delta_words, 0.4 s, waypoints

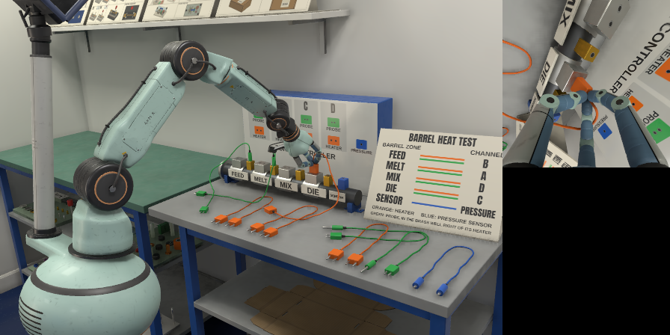R 170 498 1611, 44 75 49, 50 -66 57, 4, tips 0 -7 144, 6 7 146, -11 8 147. Base. Camera 1443, -2 30 95, 100 7 0

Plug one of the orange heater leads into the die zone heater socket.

R right 2 up 2 away 1 tipaway 0 close 4t500508495i483487488m518488488
